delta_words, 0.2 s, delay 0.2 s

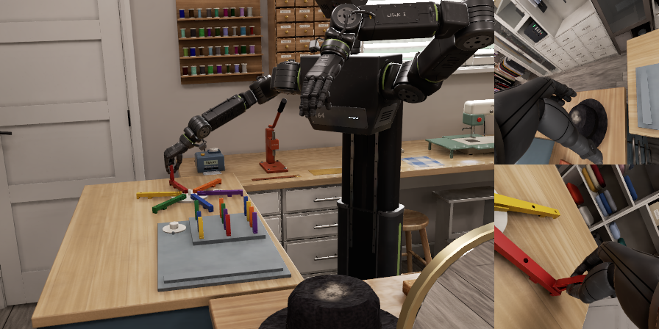R -306 498 1915, -17 97 19, -91 -9 -39, 1, tips 11 31 104, 13 50 105, 6 38 53, -8 36 47, -18 35 43. L 146 162 1120, 0 100 0, 63 0 77, 81, tips 13 10 103, 18 -89 104, 3 -90 105, -11 -90 102, -24 -88 86. Base. Camera 557, -1 24 97, 100 4 0

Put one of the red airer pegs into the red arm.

R down 11 away 1 cw 1 close 1t503511497i502488496m500500501r500500500l501500501 L right 0 tipaway 0 B500500500
